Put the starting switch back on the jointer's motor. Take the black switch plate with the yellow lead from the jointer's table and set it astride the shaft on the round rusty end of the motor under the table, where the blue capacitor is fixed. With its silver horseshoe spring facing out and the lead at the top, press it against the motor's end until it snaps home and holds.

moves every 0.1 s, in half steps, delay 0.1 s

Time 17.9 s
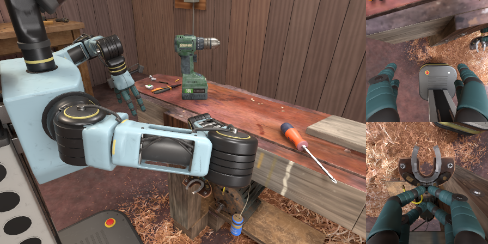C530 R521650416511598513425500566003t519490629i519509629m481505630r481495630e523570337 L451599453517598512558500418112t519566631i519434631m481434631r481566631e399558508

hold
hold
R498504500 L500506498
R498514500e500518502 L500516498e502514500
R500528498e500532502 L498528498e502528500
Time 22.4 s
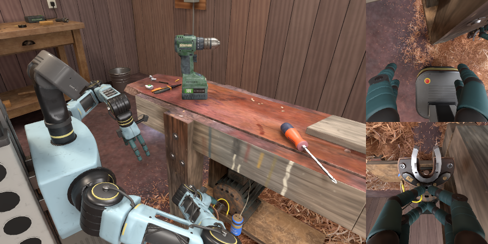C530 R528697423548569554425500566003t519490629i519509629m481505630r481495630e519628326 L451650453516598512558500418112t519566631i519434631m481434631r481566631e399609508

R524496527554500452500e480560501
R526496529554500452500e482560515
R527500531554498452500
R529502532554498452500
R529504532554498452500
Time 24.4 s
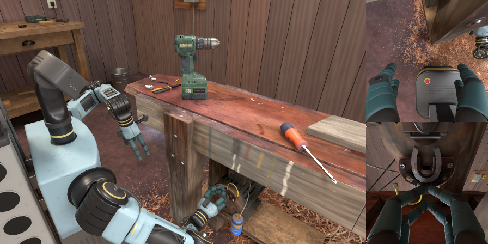C530 R542697439565478573425500566003t519490629i519509629m481505630r481495630e509655344 L451650453516598512558500419112t519566631i519434631m481434631r481566631e399609508

R505534505496502503500
R503536504
R502536502495500505500
R503536504495500505500
R502536502495500505500
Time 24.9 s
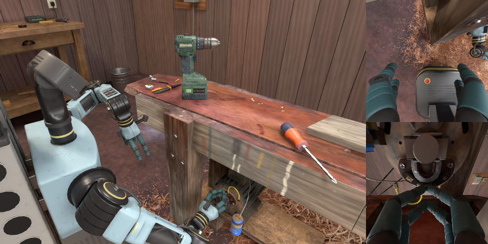C530 R543704440565481573426500567003t519490629i519509629m481505630r481495630e506658347 L451650453516598512558500418112t519566631i519434631m481434631r481566631e399609508

R502534502495500505500
R502532502
R502528502496500503500
R500526502496500503500
R502516502
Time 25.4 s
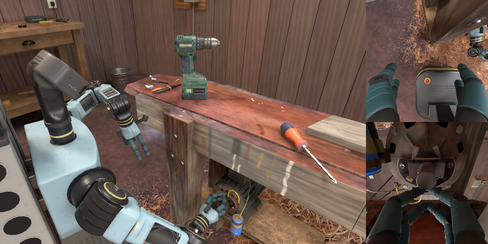C530 R544710441566484574425500567003t519490629i519509629m481505630r481495630e504661350 L451650453517598512558500419112t519566631i519434631m481434631r481566631e399609508

R505508505
R507502509
R510502511
hold
hold
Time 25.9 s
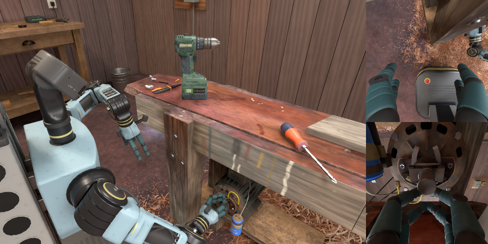C530 R544712441566485574425500567003t518490629i519509629m481505630r481495630e503661351 L451650453517598512558500418112t519566631i519434631m481434631r481566631e399609508

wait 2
R505500503
R500498498
R497498496
R497498496
R497498496
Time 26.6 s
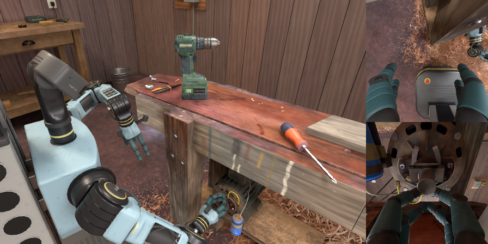C530 R544712441566486574425500567003t518490629i519509629m481505630r481495630e504661351 L451650453516598512558500419112t519566631i519434631m481434631r481566631e399609508

hold
hold
hold
Ri500465474m500464469r500536469
R498498498t500519489i500470479m500469475r500531475
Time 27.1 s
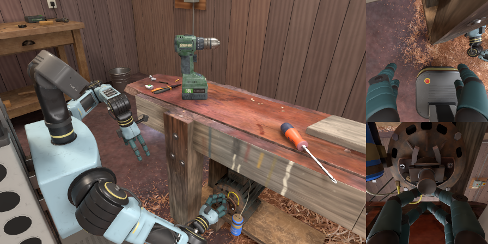C530 R544712441566485574425500567003t519490629i519509629m481505630r481495630e503661350 L451650453516598512558500418112t519566631i519434631m481434631r481566631e399609508

R500498500t500503498i500490494m500491492r500509492
Rt500485502i500514501m500517500r500483500
Rt500480502i500521502m500525501r500475501
R500498498t500479503i500524503
R497498496t500491501i500514501m500514501r500486501
R488496486i500505500
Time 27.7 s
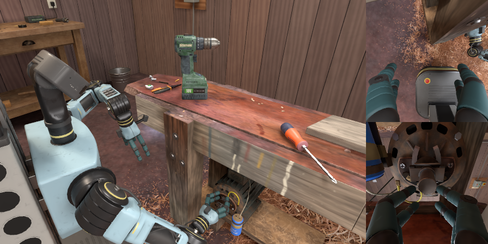C530 R544711440566486574425500567043t519470631i519528631m481526630r481474630e503661350 L451650453516598512558500418112t519566631i519434631m481434631r481566631e399609508

R473492469i500501500
R456484446e517486447
R441476426
R433468411
R432462407
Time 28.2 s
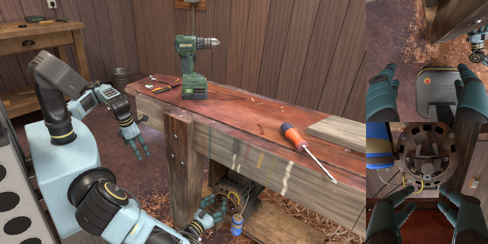C530 R537709432566486574425500567046t519469631i519531631m481530631r481470631e506659343 L451650453516598512558500419112t519566631i519434631m481434631r481566631e399609508

R437462414
R449464429
R467476452
R482486474
hold
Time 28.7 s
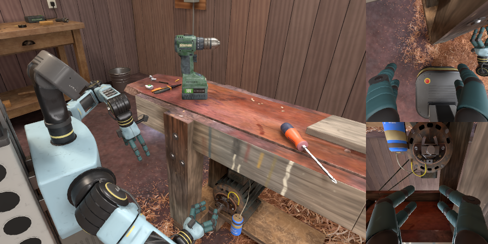C530 R526703417566486574426500567046t519469631i519531631m481530631r481470631e507655328 L451650453516598512558500419112t519566631i519434631m481434631r481566631e399609508

hold
hold
hold
hold
hold
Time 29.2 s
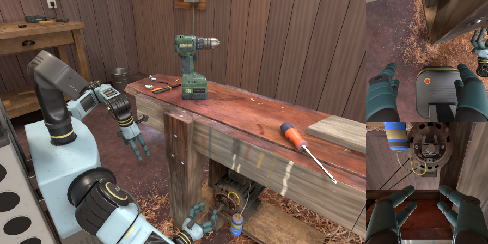C530 R526703417566486574425500567046t519469631i519531631m481530631r481470631e507654327 L451650453516598512558500418112t519566631i519434631m481434631r481566631e399609508

hold
hold
hold
hold
hold
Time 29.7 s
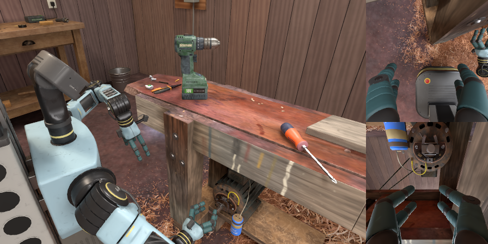C530 R526703417566485574425500567046t519469631i519531631m481530631r481470631e507654327 L451650453516598512558500418112t519566631i519434631m481434631r481566631e399609508

done
